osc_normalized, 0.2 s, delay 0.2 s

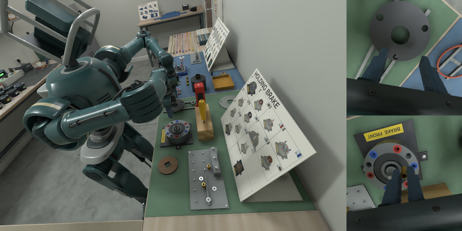R 316 75 117, 0 0 -100, -11 99 0, 11. L 296 290 88, 0 0 -100, -44 90 0, 53. Base. Camera 526 -527 637, -24 73 -64, 97 14 -20

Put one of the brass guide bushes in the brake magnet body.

[-0.004, 0.005, -0.079, 0.000, 0.000, 0.000, 1.00, 0.000, 0.000, 0.000, 0.000, 0.000, 0.000, 0.04, 0.000, 0.000, 0.000]
